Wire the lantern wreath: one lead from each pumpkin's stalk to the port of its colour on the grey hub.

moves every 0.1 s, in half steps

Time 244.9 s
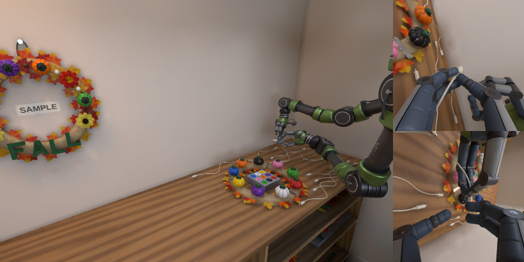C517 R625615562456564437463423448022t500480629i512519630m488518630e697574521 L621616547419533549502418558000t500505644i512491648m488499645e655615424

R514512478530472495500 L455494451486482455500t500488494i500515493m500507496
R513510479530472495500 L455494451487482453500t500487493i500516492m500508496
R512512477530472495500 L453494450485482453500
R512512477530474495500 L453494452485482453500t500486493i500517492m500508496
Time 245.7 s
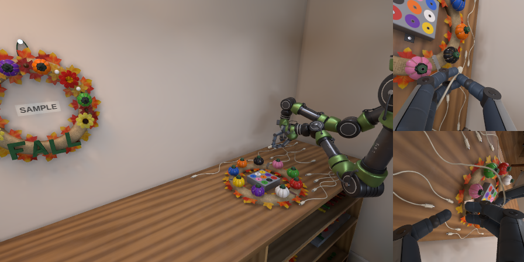C517 R629620556477584451480447418022t500480629i512519630m488518630e697586509 L606616532439575526453439564000t500504643i512491648m488499644e652615425

R511518474533472494500 L447494454487482453500t500491496i500513494m500504498
R509518473532472496500 L446496454487482453500
R509518473530472495500 L444496453487482453500
R509518473530472495500 L442496452484480454500t500490495i500514493m500506497
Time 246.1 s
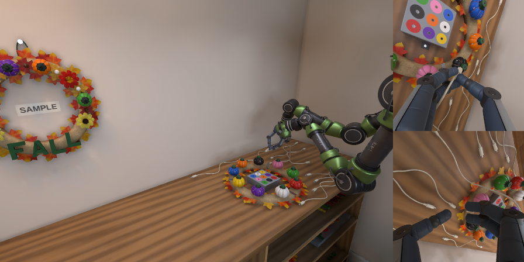C517 R631623553486592464492462408022t500480629i512519630m488518630e699592502 L598616525458589516433458562000t500504644i512491648m488498645e648613430

R509520473530474495500 L442498452484480454500t500491496i500513494m500505498
R509522473530474495500 L440500451484482454500
R511524474530474495500 L436502450487482453500
R510526472530472495500 L433504446487482453500
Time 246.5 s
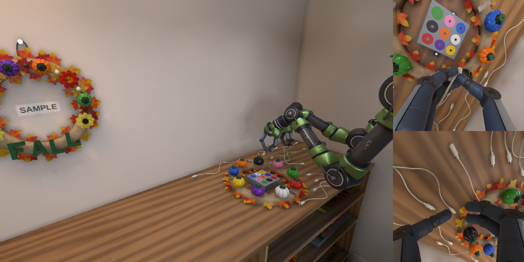C517 R632626550492597476503476403022t500480629i512519630m488518630e701598495 L590616518478597506421478557000t500504644i512491648m488498645e640611436

R510528472530474495500 L430508445486482455500
R510530472530474495500 L425514441485482457500
R511534474528476494500 L420524437488484462500
R511540474528476496500 L419538434492486468500
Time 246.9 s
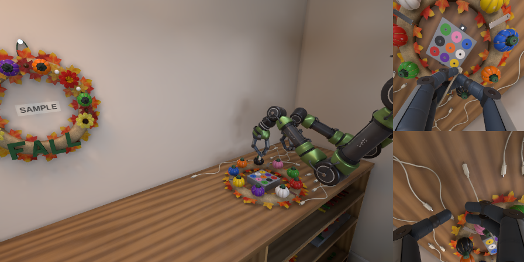C517 R633632546497600493518493402022t500480629i512519630m488518630e706604487 L578619508504600497413505549000t500504644i512491648m488498645e630607439

R508548475521482496500 L431554443
R509556478516486498500 L447564456498496490500
R506544485 L468552472
hold
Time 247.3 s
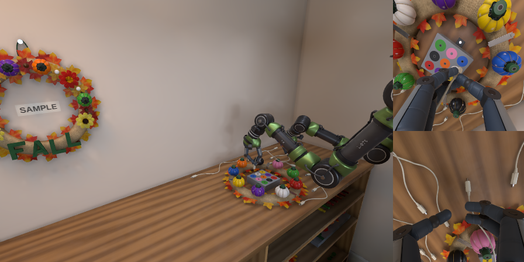C517 R634639543499600503527503404022t500480629i512519630m488518630e711608481 L569627500514599495412514545000t500504644i512491648m488498645e626608435

hold
hold
hold
hold
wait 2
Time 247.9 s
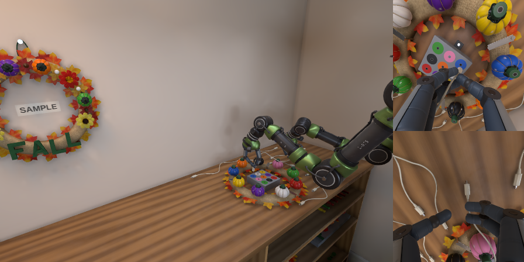C517 R635641542499600503528503404022t500480629i512519630m488518630e712608480 L568629500513599495412514545000t500504644i512491648m488498645e626608434

hold
R504498502 L504498502
hold
hold
R503498499
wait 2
R524526490500498500500 L504510500492500499500
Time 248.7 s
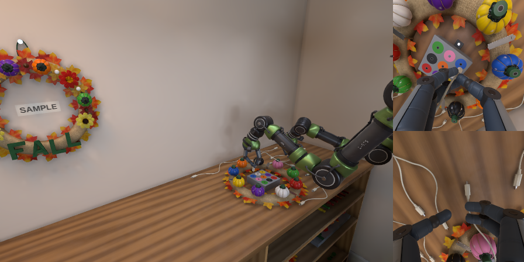C517 R635641543499600503528503404022t500480629i512519630m488518630e712608481 L568629500513599495412514545000t500504644i512491648m488498645e626608434

R542556483500496500500 L504524502486500498500
R552580478 L504530502486500498500
R546586482 L504528502
R531574487 L504524502
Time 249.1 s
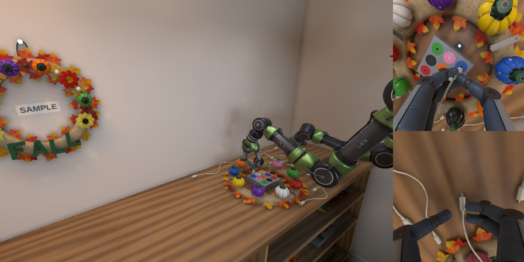C517 R641651540499600503529503404022t500480629i512519630m488518630e719612477 L568633500514598489412518544000t500504644i512491648m488498645e626607436

R516556492 L503520499
R507532494 L501516498
R503516497 L501508498
Lt500490495i500514494m500506497
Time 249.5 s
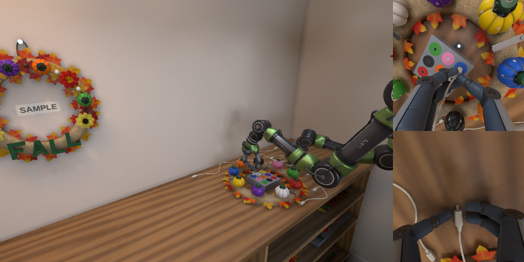C517 R643657540499600504529504404022t500480629i512519630m488518630e722613475 L568636500514598488412518544000t500504644i512491648m488498645e626607436

Rm500501500 Lt500488493i500516492m500508496
Lt500485492i500518491m500510495
Rt500500501 Lt500483490i500520490m500512494
Ri500501501m500501501 Lt500481489i500523489m500514493
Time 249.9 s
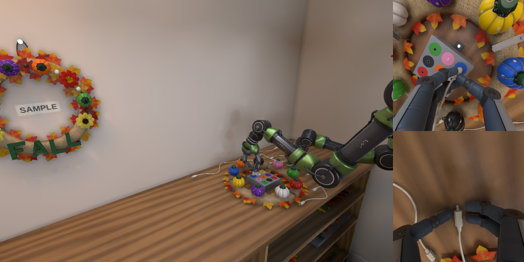C517 R643657540498600504529504404022t500480629i512519630m488519630e722613475 L568636500514598488412518544000t500503643i512491648m488500644e626607436

Rt500503501i500497501m500497501 Lt500479487i500525487m500515492
R503504499497500507500t500504501i500496501m500496501 L503510499
R501504498493500517500t500504500i500495500m500495500 L501518498501500498500m500514492
R501504498492500525500t500505500i500495500m500495500 L501526498
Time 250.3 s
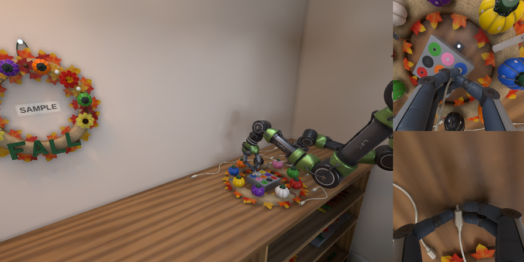C517 R642657540494600502529504404014t500484629i512515630m488515631e722613475 L568637500515598488412518544000t500499641i512498645m488500644e626608435

R501504498491500527500t500505500i500495500m500495500 L500530500t500483489i500520489m500513492
R502504496493500521500i500496501m500495500 L503522499t500486492i500515492m500512493
R502504496t500499501i500496501m500500499 L503510499t500489494i500512494m500509495
Ri500496501m500501499 L503494499t500495498i500507497m500505498
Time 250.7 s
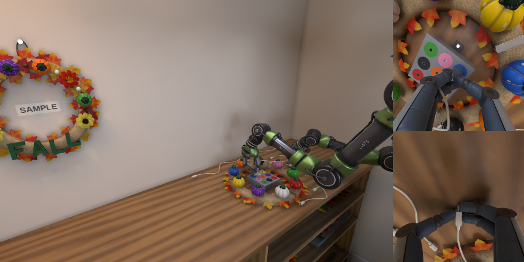C517 R642657539484599499529504404008t500486629i512510630m488512631e726614474 L568640500515598488412519544000t500499641i512498645m488500644e627608435

Rt500500501i500501501m500499499 L500482500t500496499i500505497m500503499
Rt500505498i500499500m500495498 L500478500t500500501i500503499m500501500
Rt500509495i500497498m500491496 L500478500t500501501i500502499m500501500
Rt500511493i500494497m500490496 Lm500501500
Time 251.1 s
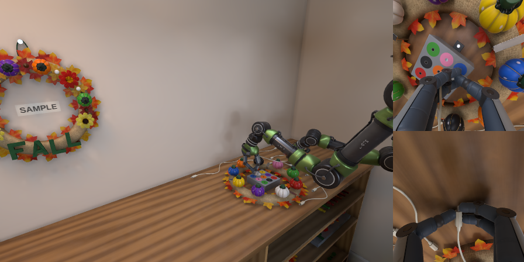C517 R642657539483599499529504404006t500488628i512509629m488511630e727614474 L568638500515598489412519544000t500501643i512497646m488498645e626608435

Rm500491496 Lt500499500i500504498m500502499
Rt500509495 Lt500498500i500505498m500503499
Lt500497499i500506497
Rt500508496 Lt500496498i500507497m500504498
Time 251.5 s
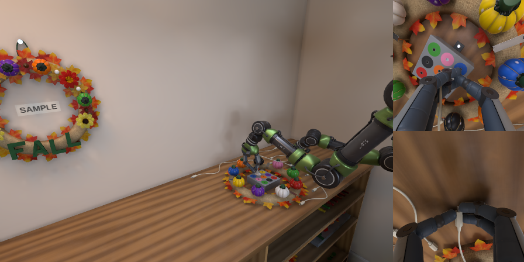C517 R642657539483599499529504404005t500488627i512509628m488512631e727614474 L568637500515598489412519544000t500501643i512497647m488498645e626608435

Lt500495498m500505498
Lt500495497i500508496m500506497
Lt500494497i500509496m500507497
Lt500493497
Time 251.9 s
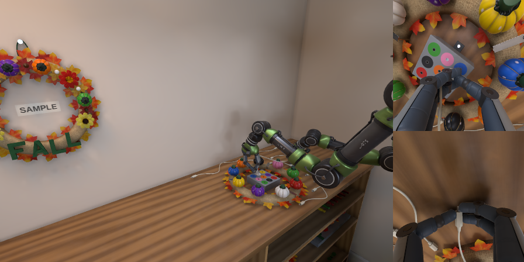C517 R642657539483599499529504404005t500488627i512509628m488512631e727614474 L568637500515598488412519544000t500500642i512497646m488499645e626608435

Lt500493496i500510495m500508496
Lt500492496i500510495m500508496
Lt500491495i500511494m500509496
Lt500491495
